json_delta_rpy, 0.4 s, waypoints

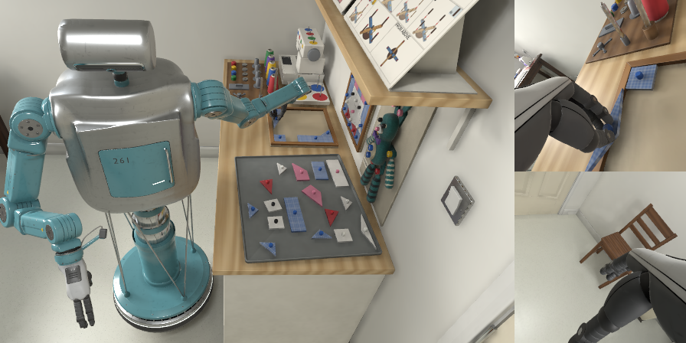R 422 -185 47, 0 0 -100, 100 0 0, 96, tips 15 -12 123, 21 106 124, 4 106 125. L -282 626 63, 1 -1 -100, 82 57 0, 7, tips 14 -33 124, 24 -55 126, 6 -55 125. Base. Camera 1007 38 986, -69 28 -67, 32 95 6

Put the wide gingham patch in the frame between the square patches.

{"right": {"position": {"x": 0.0, "y": -0.1, "z": -0.3}}, "left": {"position": {"x": -5.1, "y": 0.6, "z": -8.0}, "rotation": {"roll": 0.3, "pitch": 0.4, "yaw": 2.0}, "grip": 0.00, "thumb": {"thumb_x": 1.5, "thumb_y": -5.7, "thumb_z": -1.8}, "index": {"index_x": -0.7, "index_y": 3.2, "index_z": -1.3}, "middle": {"middle_x": -0.1, "middle_y": 1.8, "middle_z": -0.8}}}
